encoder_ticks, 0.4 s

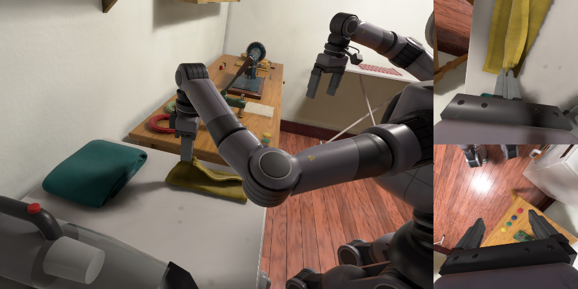R joints 112 -5 -84 71 -71 101 -101, 398 65 211, 0 0 -100, 0 100 0, 94. L joints 42 74 -21 84 75 -110 54, 397 552 78, 0 -1 -100, -81 59 -1, 3. Torso joints 317. Camera -130 840 463, 70 -51 -50, -52 -84 12
3319,1995,1097,2854,1242,3196,895,94,2526,2888,1805,3005,2906,800,2663,3,317

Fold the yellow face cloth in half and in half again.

3318,1995,1096,2855,1242,3196,895,94,2597,2821,1700,2937,2859,848,2583,30,318
